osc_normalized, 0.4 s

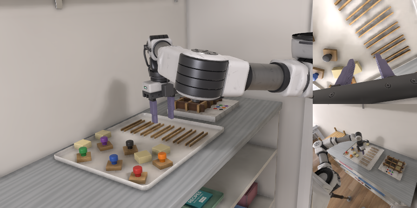R 669 41 92, 0 -1 -100, -45 -89 0, 50. Base. Camera 168 886 435, 50 -81 -29, -86 -51 -6

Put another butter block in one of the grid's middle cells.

[-0.024, 0.567, -0.052, -0.004, -0.002, -0.135, 0.08, 0.000, 0.000, 0.000]
